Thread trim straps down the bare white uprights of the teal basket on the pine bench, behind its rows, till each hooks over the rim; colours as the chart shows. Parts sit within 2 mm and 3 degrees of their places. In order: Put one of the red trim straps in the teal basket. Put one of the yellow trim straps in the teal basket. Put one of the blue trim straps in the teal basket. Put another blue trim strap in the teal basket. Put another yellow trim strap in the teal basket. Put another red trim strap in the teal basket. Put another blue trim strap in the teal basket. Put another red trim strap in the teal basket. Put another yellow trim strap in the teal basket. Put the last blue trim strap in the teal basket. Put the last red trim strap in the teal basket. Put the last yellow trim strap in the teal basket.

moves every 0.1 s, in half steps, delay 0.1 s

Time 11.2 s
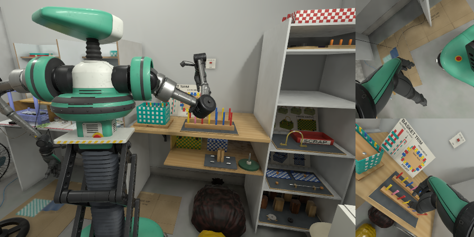C517 R533545556508600499507500600006t515531625i516562625m506544574r490540566l479539560e530553470 L320660483501587450502450413096t515512623i521394624m504394625r487393622l472396602e284532462

hold
hold
hold
hold
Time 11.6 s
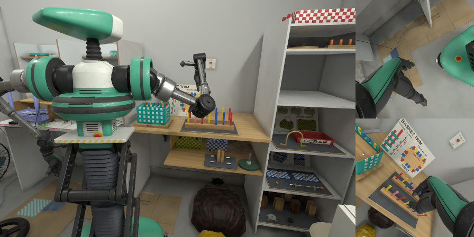C517 R533544557508600499508500600006t515531625i516562625m506544574r490540566l479539560e530553472 L320659484501587450502450413096t515512623i521394624m504394625r487393622l472396602e283532463

R521504501
R542510500
R563516500501502498500
R578520503499504497500
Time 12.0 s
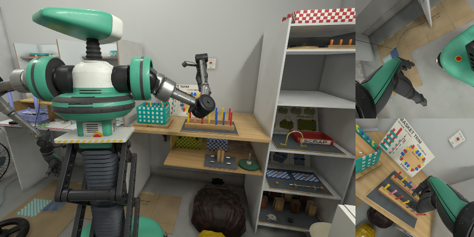C517 R537545557508600499508500600006t515531625i516562625m506544574r490540566l479539560e530553471 L319660484501587450502450413096t515512623i521394624m504394625r487393622l472396602e283532463

R590522503499504495500
R595522501499504495500
R595524501500504496500
R595524501501506494500
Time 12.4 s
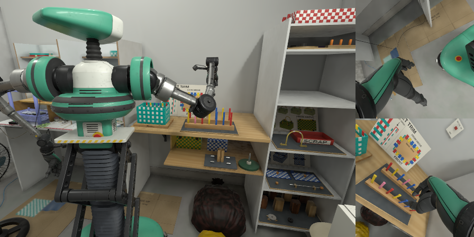C517 R556550557511599498510501599006t515531625i516562625m506544574r490540566l479539560e531552470 L320659484501587450502450413096t515512623i521394624m504394625r487393622l472396602e283532463

R597522502500506493500
R597524502500506493500
R590532503
R581538502501504494500
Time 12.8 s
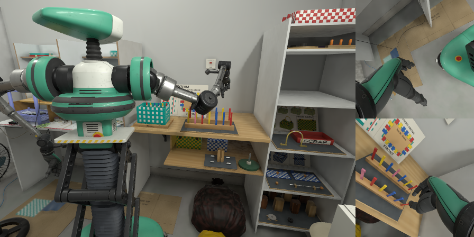C517 R574555558513599497514501599006t515531625i516562625m506544574r490540566l479539560e533548471 L320659484501587450502450413096t515512623i521394624m504394625r487393622l472396602e283532463

R560546501501504494500
R537550501500504496500
R518540501
R506526501
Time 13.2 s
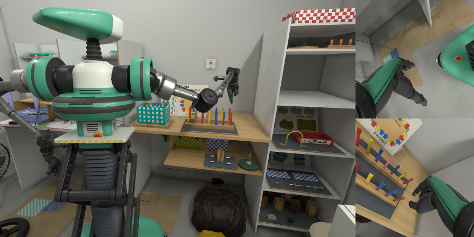C517 R590566558516599497517500599006t515531625i516562625m506544574r490540566l479539560e533546473 L320659484501587450502450413096t515512623i521394624m504394625r487393622l472396602e283532463

R502514501
hold
hold
hold
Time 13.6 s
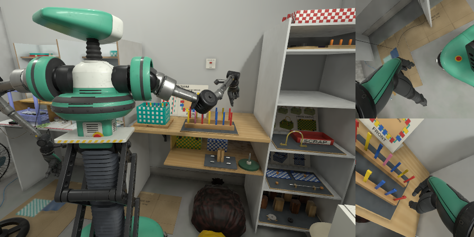C517 R591569558517599497517500599006t515531625i516562625m506544574r490540566l479539560e532548473 L320659484501587450502450413096t515512623i521394624m504394625r487393622l472396602e283532463

hold
R503516507
R508532514
R511540516500502500500
R511538516
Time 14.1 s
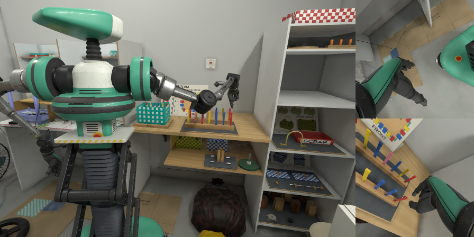C517 R592574560517599497517500598006t515531625i516562625m506544574r490540566l479539560e532548474 L319659484501587450502450413096t515512623i521394624m504394625r487393622l472396602e283532463

R505534510
R502530504
R500530500
R501530498
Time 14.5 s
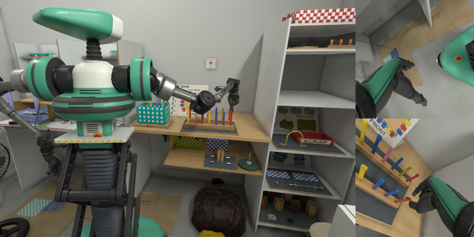C517 R593581562517599497518500598006t515531625i516562625m506544574r490540566l479539560e531549476 L320659484501587450502450413096t515512623i521394624m504394625r487393622l472396602e283532463

R501524498
R500514500
hold
hold
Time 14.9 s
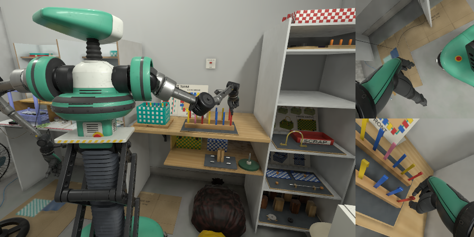C517 R593586562517599497518500598006t515531625i516562625m506544574r490540566l479539560e530551476 L320659484501587450502450413096t515512623i521394624m504394625r487393622l472396602e283532463

R500500500t500504500i500498500
Rt500506500i500495500
Rt500506500
Rt500506500i500495500
Rt500505500i501495500
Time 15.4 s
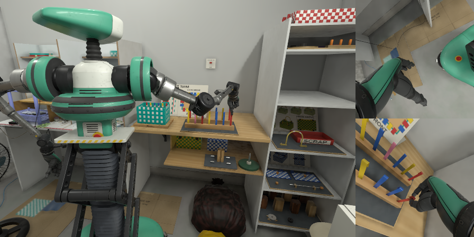C517 R593586562517599497518500598000t515536625i516558626m506544574r490540566l479539560e530551476 L320659484501587450502450413096t515512623i521394624m504394625r487393622l472396602e283532463

Rt500502499i500498499
Rt501506497i501494497m500500499r500500499l500500499
Rt501510496i501490496m500500497r500500497l501500497
Rt502512496i502489496
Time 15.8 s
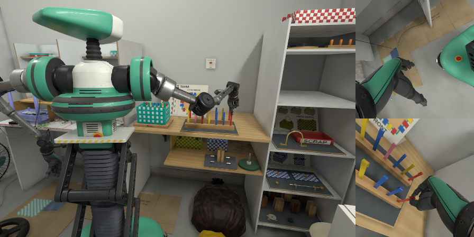C517 R593586562517599497518500598000t515538625i516557625m506544574r490540566l479539559e530551476 L319659484501587450502450413096t515512623i521394624m504394625r487393622l472396602e283532463

Rt501511496m500500497r500500497
Rm500500497r500500497l501500498
Rm500500497l501500498
Rm500500497r500500497l500500498
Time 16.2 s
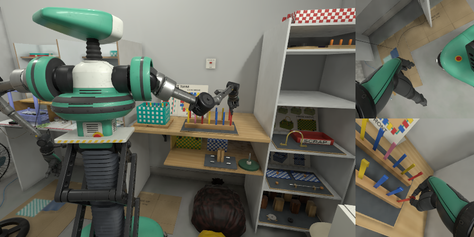C517 R593586562517599497518500598000t515539624i516556625m506544570r490540562l479539556e530551476 L320659484501587450502450413096t515512623i521394624m504394625r487393622l472396602e283532463

R500496500m500500497r500500497l500500498
R500472500
R500442500m500500497r500501498l500501498
R498416499
